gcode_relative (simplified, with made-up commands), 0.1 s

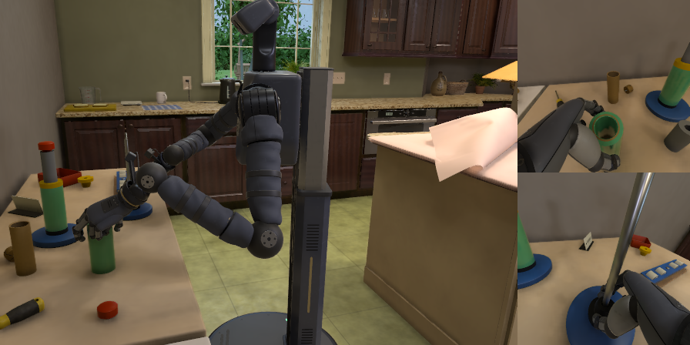R 508 -85 51, 30 36 -88, 86 -50 8, 29, tips 15 24 124, 23 66 125, 6 71 125, -10 43 56, -22 42 51. L 477 310 108, 28 -45 -85, -85 -52 0, 72, tips 15 -3 124, 24 -91 125, 6 -91 125, -10 -40 67, -21 -39 60. Base. Camera 109 1299 546, -4 -96 -27, -100 3 2

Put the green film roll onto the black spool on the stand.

T1 G91 G1 X0.0 Y0.0 Z0.0 A0.0 B0.0 C0.0 S14.3
T2 G91 G1 X0.0 Y0.0 Z0.0 A0.0 B0.0 C0.0 S70.2
T2 M100 (thumb) -0.2 -2.2 0.2
T2 M100 (index) 0.0 2.1 0.0
